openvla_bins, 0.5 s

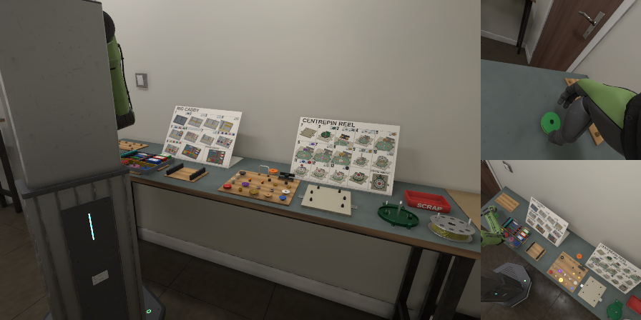R -752 -76 1401, -3 95 32, -42 -30 86, 58, tips 15 10 124, 24 84 125, 6 83 125, -10 40 66. Base. Camera 455, 3 -95 -32

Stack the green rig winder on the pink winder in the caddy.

128 143 133 128 126 128 156 128 128 128 128 128 128 128 128 128 128 128 128 128 128 128
